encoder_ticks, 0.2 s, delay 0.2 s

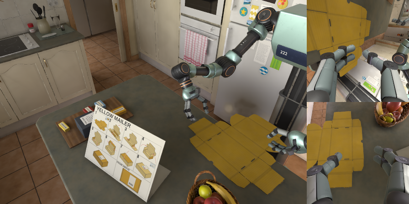R joints 41 8 69 50 -106 11, 611 -143 211, 0 67 -75, 100 0 0, 72, tips 0 -45 146, 12 44 147, -12 44 147. L joints 16 20 100 74 -103 113, 482 161 210, 0 -77 -64, 0 -64 77, 16, tips 0 19 146, 12 -14 147, -12 -14 147. Torso joints 878. Base. Camera 1219 407 942, -41 -66 -63, -83 56 -4
2515,2135,2829,2618,838,2178,72,0,-45,146,12,44,147,-12,44,147,2234,2281,3190,2889,871,3329,16,0,19,146,12,-14,147,-12,-14,147,878,0,0,2048

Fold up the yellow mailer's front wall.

2515,2135,2829,2618,838,2178,72,0,-45,146,12,45,147,-12,45,147,2234,2281,3190,2889,871,3329,0,0,10,146,12,-5,147,-12,-5,147,878,0,0,2048
